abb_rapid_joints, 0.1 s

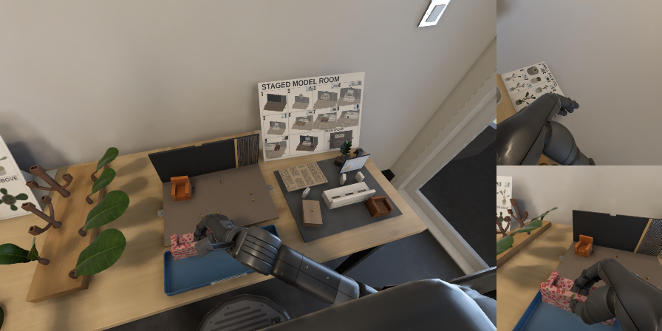R joints 1 17 -49 126 -1 -66 67, 298 52 91, 0 57 -82, 100 1 0, 7, tips 15 35 124, 24 57 125, 7 57 125, -10 43 56, -22 42 51. L joints -26 12 74 128 103 -51 44, 248 485 377, 81 -57 13, -57 -82 -3, 96, tips 15 12 123, 21 -106 124, 4 -106 125, -13 -107 122, -28 -104 102. Torso joints 372. Base. Head -14 50. Camera 63 -17 665, 62 -16 -77, -25 -97 0
T_ROB_R: MoveAbsJ [1.5,17.5,-49.2,126.1,-1.3,-66.0,67.2], vmax, fine, tool0;
T_ROB_R: g_MoveTo 6.6;
T_ROB_R: Set_thumb [15.4,35.2,124.2];
T_ROB_R: Set_index [23.6,57.2,125.2];
T_ROB_R: Set_middle [6.7,56.5,125.5];
T_ROB_R: Set_ring [-10.0,43.0,55.9];
T_ROB_R: Set_little [-21.7,41.6,51.4];
T_ROB_L: MoveAbsJ [-26.2,11.5,73.6,128.3,103.3,-51.2,43.5], vmax, fine, tool0;
T_ROB_L: g_MoveTo 96.0;
T_ROB_L: Set_thumb [15.1,12.0,123.1];
T_ROB_L: Set_index [21.1,-105.6,124.2];
T_ROB_L: Set_middle [4.0,-106.2,125.3];
T_ROB_L: Set_ring [-12.6,-106.9,121.5];
T_ROB_L: Set_little [-28.1,-104.4,102.2];
Set_torso [371.8];
Set_base [0.0,0.0,0.0];
Set_head [-14.3,50.4];

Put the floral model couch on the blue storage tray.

T_ROB_R: MoveAbsJ [-2.4,15.2,-52.5,127.4,-7.6,-66.9,67.9], vmax, fine, tool0;
T_ROB_R: g_MoveTo 0.0;
T_ROB_R: Set_thumb [17.9,55.2,116.7];
T_ROB_R: Set_index [21.9,48.1,121.8];
T_ROB_R: Set_middle [5.3,47.0,121.2];
T_ROB_R: Set_ring [-10.1,43.3,55.6];
T_ROB_R: Set_little [-21.1,40.8,52.2];
T_ROB_L: MoveAbsJ [-26.2,11.6,73.6,128.4,103.2,-51.1,43.6], vmax, fine, tool0;
Set_base [0.0,0.1,0.0];
